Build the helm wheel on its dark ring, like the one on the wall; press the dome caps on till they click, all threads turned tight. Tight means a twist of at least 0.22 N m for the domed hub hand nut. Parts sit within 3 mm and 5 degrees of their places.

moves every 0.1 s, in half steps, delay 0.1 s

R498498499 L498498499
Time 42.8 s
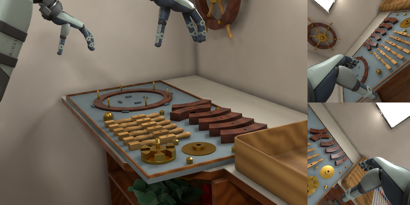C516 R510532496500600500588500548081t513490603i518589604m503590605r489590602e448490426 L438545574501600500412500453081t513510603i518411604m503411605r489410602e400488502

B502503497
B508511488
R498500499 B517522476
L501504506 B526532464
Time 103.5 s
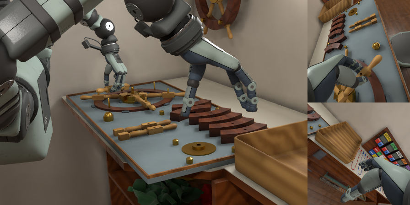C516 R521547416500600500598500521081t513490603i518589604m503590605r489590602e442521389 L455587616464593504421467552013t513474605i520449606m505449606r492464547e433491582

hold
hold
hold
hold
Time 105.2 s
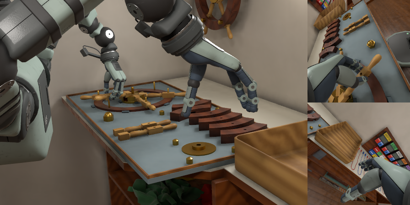C516 R521548416500600500598500521081t513490603i518589604m503590605r489590602e442521389 L454592616472596503426477563013t513474605i520449606m505449606r492464547e432494589

L492508504491496474500e487514534
L493510502494496479500e498514524
L494512501498496483500e504512517
L496512499500496487500e505510512
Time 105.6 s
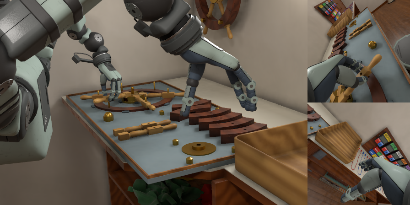C516 R521547416500600500598500521081t513490603i518589604m503590605r489590602e442521389 L453594616490599496421494561013t513474605i520449606m505449606r492464547e430497595

L496510499501498490500e508510509
L496510499501498490500i498511496m500508497r500499500e509512511
L496510499502498491500e508510509
L496512502502498494500
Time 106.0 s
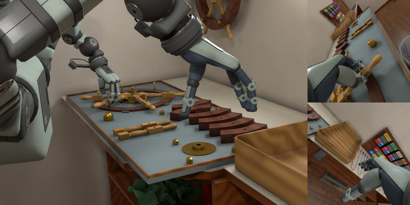C516 R521548416500600500598500521081t513490603i518589604m503590605r489590602e442521389 L453597616497600497420500560013t513474605i520449606m505449606r492464547e432499597

L497512500503498497500
L497512500
L497510500503500500500
hold
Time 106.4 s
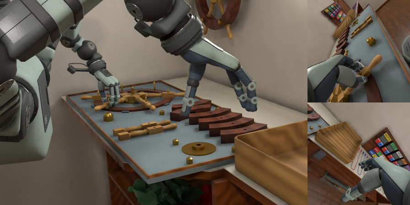C516 R521548416500600500598500521081t513490603i518589604m503590605r489590602e442521389 L453599616500600498419501559013t513474605i520449606m505449606r492464547e433500598

L497502500501500498500
L497502500
hold
Lt501488497i499507498m500506498
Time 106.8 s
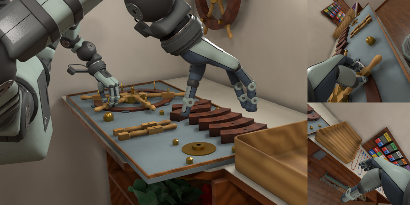C516 R521548416500600500598500521081t513490603i518589604m503590605r489590602e442521389 L453599616500600499419501559013t512474605i520449606m505449606r492464547e432500598

Lt500497499i500502499m500501499
L497504500t500501500i500499500m500499500
hold
L499500502t500501500i500499500m500499500
Li500499500m500499500
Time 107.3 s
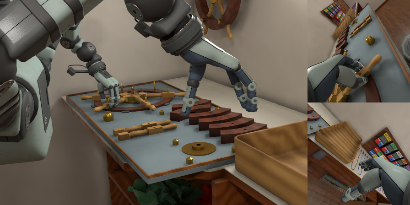C516 R521548416500600500598500521081t513490603i518589604m503590605r489590602e442521389 L453600616500600499419501559017t512477605i520448606m505447606r492464547e433500598

L500492500t500503500i500496500m500496500
L498482499t500506500i500492500m500493500r500501503
L499468494i500494500r500502505
L504448485500502500500t500502500r500502505
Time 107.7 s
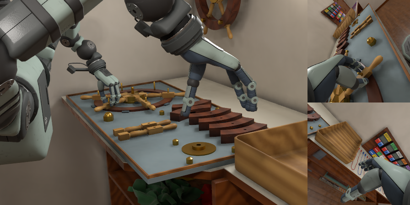C516 R521547416500600500598500521081t513490603i518589604m503590605r489590602e442521389 L453596616500600499419501559027t512481605i520441606m505441606r492465549e432498596

L517440467500508500500m500499499r500501505
L535460436500516500500r500501504
L553486409500522500500
L559502398500524500500i500500499
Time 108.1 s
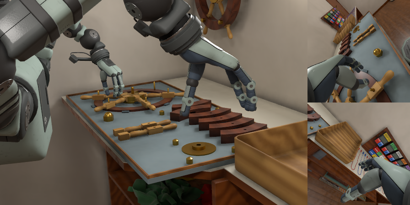C516 R520547416500600500598500521081t513490603i518589604m503590605r489590602e442521389 L460588604500600499426501567028t512481605i520441606m505440605r492466555e434492583

L560506397500524500500
L557508397498524499500
L557506397498524499500e542506434
L556506398498524499500e541510432
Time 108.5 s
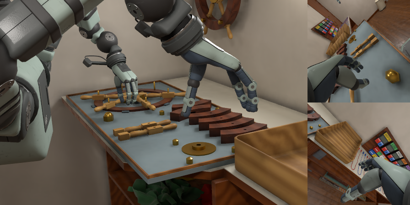C516 R521548416500600500598500521081t513490603i518589604m503590605r489590602e442521389 L473589582500600499438500579028t512481605i520441605m505440605r492466555e443492569

L557506397500524500500
L559508398500522500500
L556508401500522497500
L550510412500522497500e517512464
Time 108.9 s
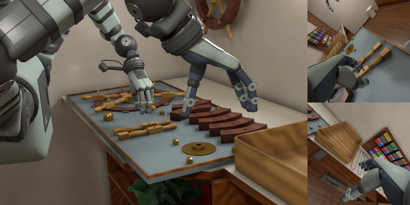C516 R521548415500600500598500521081t513490603i518589604m503590605r489590602e442521389 L486591560500600500452500588028t512481605i520441605m505440605r492466555e450495555

L541512430498518499500e513510482
L525518458498510499500
L511522481
hold
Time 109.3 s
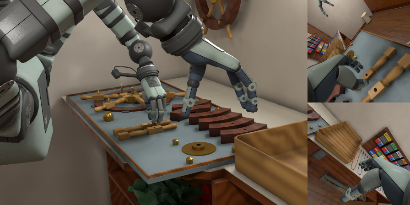C516 R521548415500600500598500521081t513490603i518589604m503590605r489590602e442521389 L493595550500600500460500592028t512481605i520441605m505440605r492466555e453498552

hold
hold
hold
L497504503
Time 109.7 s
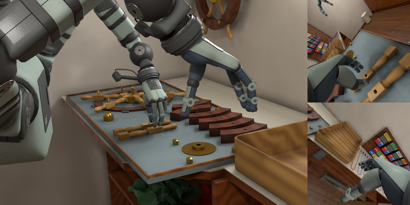C516 R521548415500600500598500521081t513490603i518589604m503590605r489590602e442521389 L493595549500600500460501592028t512481605i520441605m505440605r492466555e453498552

L497512503
L496518502
L496522502
L497520503
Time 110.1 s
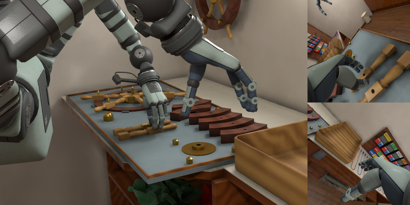C516 R521548415500600500598500521081t513490603i518589604m503590605r489590602e442521389 L492599549500600500460501592028t512481605i520441605m505440605r492466555e455499553

L499514502
hold
hold
L497500503
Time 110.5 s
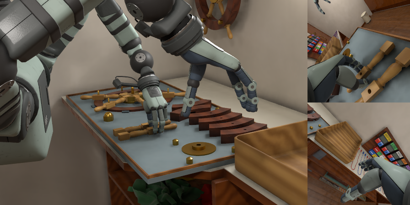C516 R521548415500600500598500521081t513490603i518589604m503590605r489590602e442521389 L492601550500600500460500592028t512481605i520441605m505440605r492466555e456500553

hold
Lt500497499m500501500
Lt500494499i500504500m500504500
hold
Lt500496500m500504500
Lt500497500i500504500m500504500
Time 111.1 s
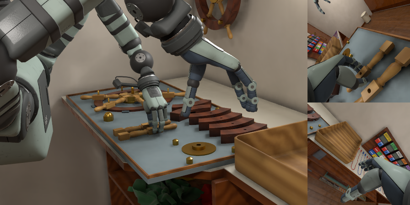C516 R521548415500600500598500521081t513490603i518589604m503590605r489590602e442521389 L493601550500600500460500592019t512476604i520444605m505444605r492466555e456501553

Li500504500m500504500
Lt500497500i500504500m500505500
Lt500501500i500501500m501500500
Lt501494499i499501500m500502499
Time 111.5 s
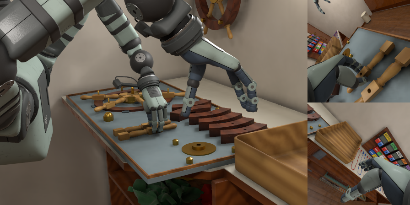C516 R521548415500600500598500521081t513490603i518589604m503590605r489590602e442521389 L493601550500600500460501592016t512476605i520447605m505447606r492466555e456501553

Lt501487496i499504498m500504497r500500498
Lt502483494i499507498m499507497
L497496500r500500497
L497490500i499508498m500508497
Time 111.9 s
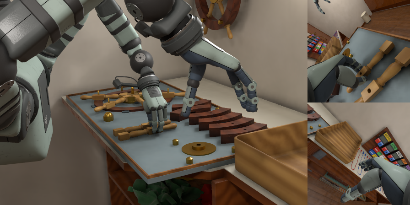C516 R521548415500600500598500521081t513490603i518589604m503590605r489590602e442521389 L493601550500600500460500592013t513473604i520447605m505447605r492466553e456500553

L497480500r500500498
L497468503t501486496r500500498
L496448515499496502500r500500498
L493432530500490503500
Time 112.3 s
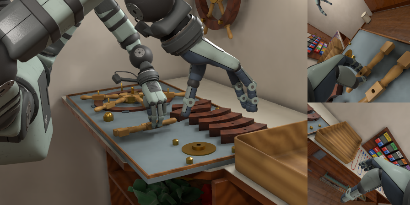C516 R521548415500600500598500521081t513490603i518589604m503590605r489590602e442521389 L492594550500600500459500591013t513473604i520447605m506447605r492466551e452497553

L483444564501478506500t501485495m499508497r500500498
L473468598501468508500
L471486616502460510500
L471492619504458511500r500499499
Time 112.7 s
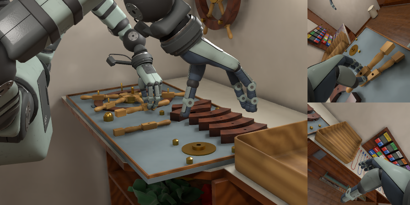C516 R521548416500600500598500521081t513490603i518589604m503590605r489590602e442521389 L488586568495600500441497581013t512473604i520447605m505447605r492466549e444492561

L469494618504460511500e490498544
L469494618507460511500
L471496616507460511500
L471496616508460509500r500499499
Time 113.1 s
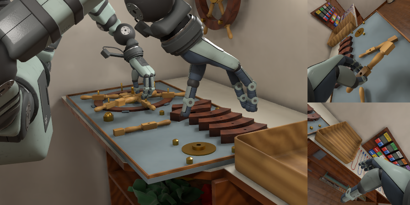C516 R521548415500600500598500521081t513490603i518589604m503590605r489590602e442521389 L482585592487599500421489560013t512473604i520447605m505447605r492465548e442492571

L469496618508460509500
L471494619509460511500
L472494618509460511500
L471494616511460509500
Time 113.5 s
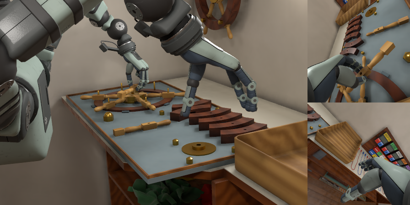C516 R521547416500600500598500521081t513490603i518589604m503590605r489590602e442521389 L475584617479598501408480534013t512473604i520447605m505447605r492464547e439493580

L469494615511460509500
L469494615512460510500
L471496616514462509500
L472496618514462509500
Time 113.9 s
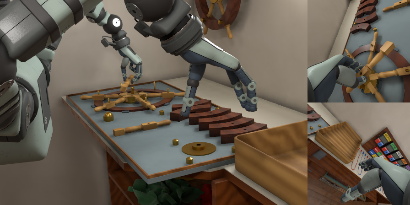C516 R521547416500600500598500521081t513490603i518589604m503590605r489590602e442521389 L469583641472596502404472505013t512473604i520447605m505447605r492464547e437497590

L471494616514462509500
L472496612515462507500
L475504602515466507500
L478512586512472507500
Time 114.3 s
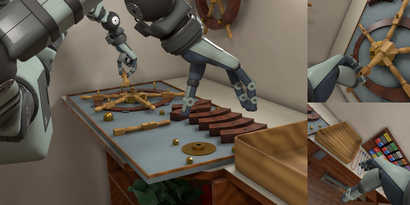C516 R521547416500600500598500521081t513490603i518589604m503590605r489590602e442521389 L463583665465594502409467476013t512473604i520447605m505447605r492464547e436503600

L485520552509482505500
L494524523
L499516504503498500500
hold
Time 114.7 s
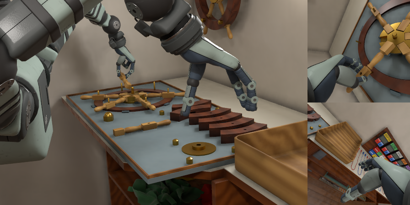C516 R521547416500600500598500521081t513490603i518589604m503590605r489590602e442521389 L461588672463593503412465467013t513473604i520447605m505447605r492464547e438507604

hold
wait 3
L497498497
hold
L497498497
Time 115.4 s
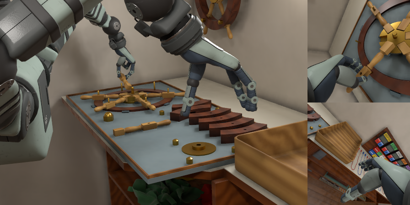C516 R521547416500600500598500521081t513490603i518589604m503590605r489590602e442521389 L461588672463593503412466467013t513473604i520447605m505447605r492464547e438507603

hold
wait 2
L498504499498500499500
L498508499496502499500
L496510499494502498500
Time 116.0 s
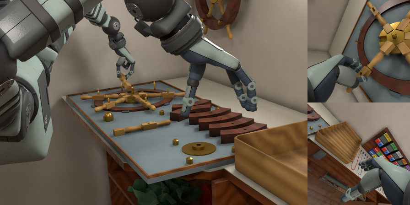C516 R521547416500600500598500521081t513490603i518589604m503590605r489590602e442521389 L461588672463593503412466467013t513473604i520447605m505447605r492464547e437507604

L497510500496500499500
L498510499498498499500
L498510499500496500500
L497508500500490500500
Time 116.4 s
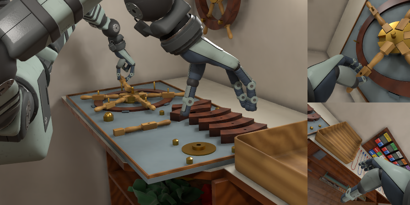C516 R521547416500600500598500521081t513490603i518589604m503590605r489590602e442521389 L461591672464593500412466468013t513473604i520447605m505447605r492464547e437509605

L497504500501484498500
L494502501505484488500
L491500498508488478500
L490502497509494471500
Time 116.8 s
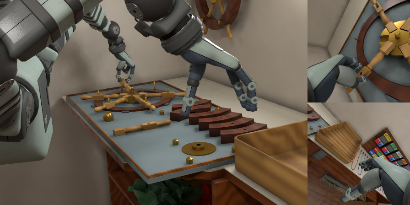C516 R521548416500600500598500521081t513490603i518589604m503590605r489590602e442521389 L461592672469595499414471459013t512473604i520447605m505447605r492464547e436507605

L490504497507500470500
L490508499502504473500
L493512502500506479500
L494512501498504483500
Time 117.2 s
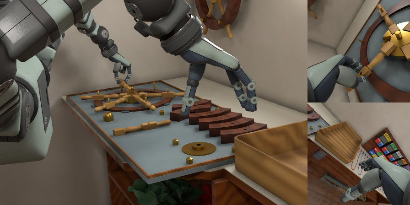C516 R521547416500600500598500521081t513490603i518589604m503590605r489590602e442521389 L460594672488599502410490458013t512473604i520448605m505447605r492464547e428506608

L494510501497502487500
L494510501496502489500
L494510501495502491500
L494510501496502492500
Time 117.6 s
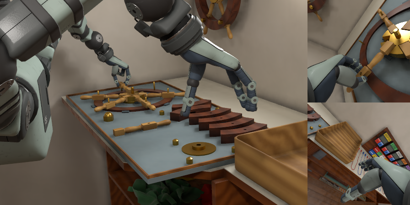C516 R521548416500600500598500521081t513490603i518589604m503590605r489590602e442521389 L459596672498600500408498460013t512473604i520448605m505447605r492464547e424508611

L496510502497502495500
L497510500
L497512500497500500500
L497510500497500500500
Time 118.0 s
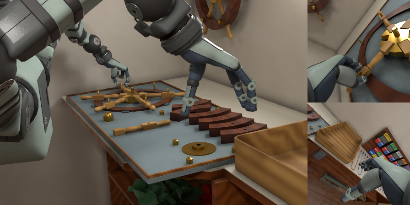C516 R521547416500600500598500521081t513490603i518589604m503590605r489590602e442521389 L459599672501600498408500461013t512473604i520447605m505447605r492464547e422510613

L497506500
hold
hold
hold
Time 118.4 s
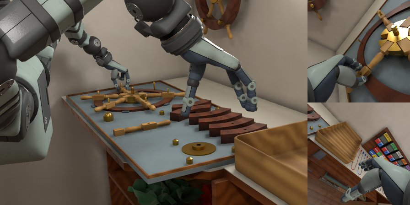C516 R521547416500600500598500521081t513490603i518589604m503590605r489590602e442521389 L459600672501600497408499461014t513473604i520447605m505447605r492464547e422511614

Lt501489496i499505498m500505498
L497502500t500497499i500502499m500502499
Lt500501500i500499500m500499500
L497500500
L498498499t500501500i500499500m500499500
L498494499t500501500i500499500m500499500
L498482499t500503500i500497500m500497500e512498495
L499468494498502499500t500505500i500495500m500495500r500501503e519492490
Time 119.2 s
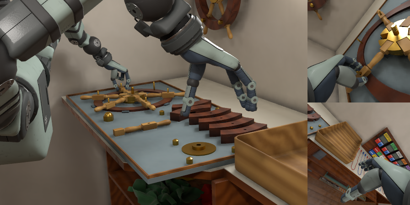C516 R521547416500600500598500521081t513490603i518589604m503590605r489590602e442521389 L459599672501600497408499461018t512475604i520445605m505445605r492464547e423510613

L504450477500508500500i500496500m500496500r500501504
L510440454501518498500r500501506
L517448420501532498500r500501505e526464454
L520466395501540498500t500501500r500501504e538468448
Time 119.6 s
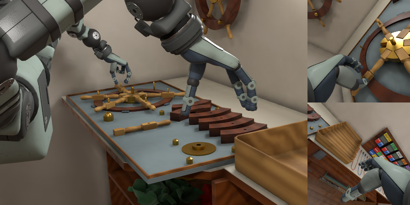C516 R521547416500600500598500521081t513490603i518589604m503590605r489590602e442521389 L461589666501600497405500470027t512480604i520441605m505441605r492466552e426504606

L525484383500546500500e538472448
L526494381500548500500
L526500378500548500500
L526500378500548500500
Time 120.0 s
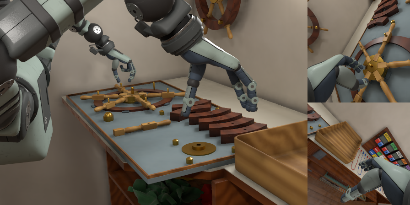C516 R521548416500600500598500521081t513490603i518589604m503590605r489590602e442521389 L466586642501600498400501502027t512480604i520441605m505441605r492467555e434498595

L526500378498548499500
L523500381498546499500
L525500383501546498500
L526500381501548498500e522486443
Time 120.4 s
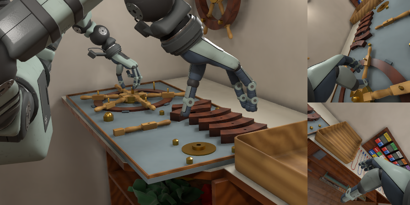C516 R521548416500600500598500521081t513490603i518589604m503590605r489590602e442521389 L472586616501600498407501536027t512481604i520441605m505441605r492467555e440495583

L526500381500548500500r500500501
L523500381500546500500
L523500381500546500500
L525500383500546500500
